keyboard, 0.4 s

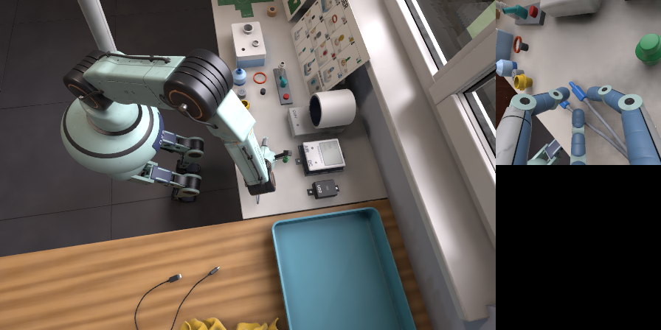R 89 882 378, 11 69 71, -11 72 -68, 28, tips 0 -22 147, 19 11 147, -20 11 146. Base. Camera 913, 3 94 33, 100 -3 0

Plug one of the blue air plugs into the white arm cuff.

> d1 f10 w13 k1 e1 x1
